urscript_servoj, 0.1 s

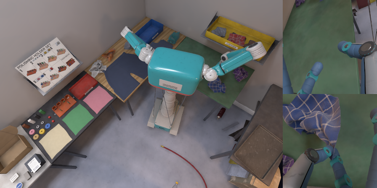R joints -45 140 13 133 98 -34 22, 270 -385 1026, -1 0 -100, 87 49 -1, 0, tips 0 -1 123, 75 0 122, 0 6 128, -85 0 118. L joints 75 72 -123 117 -154 -28 -53, 311 178 993, 0 -90 -44, -98 -8 17, 36, tips 0 25 123, 95 0 110, 0 -25 123, -97 0 108. Torso joints 578. Base. Camera -792 -85 2350, 40 22 -89, 35 -93 -8
servoj([-0.7777, 2.4427, 0.2322, 2.3278, 1.7024, -0.6005, 0.3878]) # right
rq_move(255) # right
set_thumb([0.000, -0.001, 0.123]) # right
set_index([0.075, 0.000, 0.122]) # right
set_middle([0.000, 0.006, 0.128]) # right
set_ring([-0.085, 0.000, 0.118]) # right
servoj([1.3160, 1.2497, -2.1493, 2.0503, -2.6897, -0.4866, -0.9284]) # left
rq_move(182) # left
set_thumb([0.000, 0.025, 0.123]) # left
set_index([0.095, 0.000, 0.110]) # left
set_middle([0.000, -0.025, 0.123]) # left
set_ring([-0.097, 0.000, 0.108]) # left
set_torso([0.578])
set_base([0.000, 0.000, 0.0000])

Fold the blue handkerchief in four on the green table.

servoj([-0.6734, 2.3116, 0.2441, 2.3491, 1.7353, -0.7621, 0.3310]) # right
set_thumb([0.000, 0.011, 0.116]) # right
set_middle([0.000, -0.020, 0.113]) # right
set_ring([-0.086, 0.000, 0.117]) # right
servoj([1.3150, 1.2497, -2.1490, 2.0504, -2.6895, -0.4859, -0.9291]) # left
rq_move(181) # left
set_index([0.097, 0.000, 0.108]) # left
set_base([0.000, 0.000, -0.0004])
